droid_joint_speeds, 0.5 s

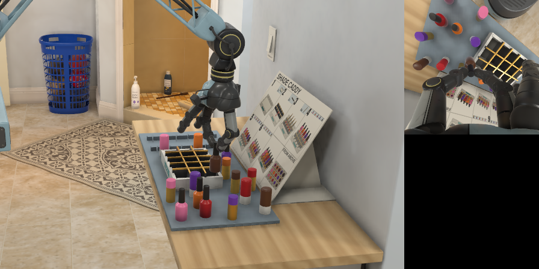R joints 45 38 32 98 -21 52 -115, 694 -240 161, -2 6 -100, -35 94 6, 10, tips 0 -19 175, 30 113 167, 0 14 177, -30 113 166. Torso joints 546. Camera 105 -1649 738, 34 88 -34, 94 -35 4

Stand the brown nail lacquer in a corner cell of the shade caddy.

[-0.08, 0.03, 0.06, 0.04, -0.08, -0.01, -0.13, 1.00, 0.000, 0.000, 0.000, 0.000, -0.020, 0.012, 0.000, 0.000, 0.000, 0.000, -0.024, 0.012, 0.000]
